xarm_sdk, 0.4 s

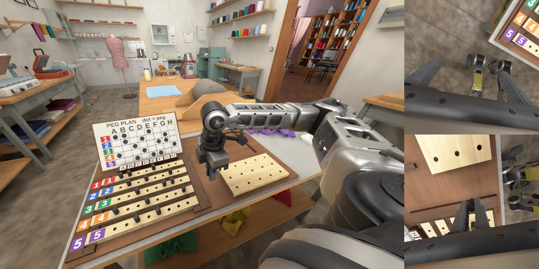R 335 -250 90, 0 0 -100, -97 26 0, 12. L 333 228 183, 0 0 -100, 0 -100 0, 110. Base. Head -36 33. Camera 112 -52 439, 68 -49 -55, -59 -81 0
right.set_servo_cartesian([334.9, -250.0, 90.4, -179.9, -0.1, -105.0])
right.set_gripper_position(94)
left.set_servo_cartesian([332.9, 228.3, 182.6, -180.0, 0.0, 0.0])
left.set_gripper_position(850)
base.move(0.0, 0.0, 0.0)
head.move(-36.0, 33.1)

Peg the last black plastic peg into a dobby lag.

right.set_servo_cartesian([342.3, -151.8, 90.6, -179.9, 0.1, -105.1])
right.set_gripper_position(1)
left.set_servo_cartesian([333.0, 228.3, 182.9, -180.0, 0.0, 0.0])
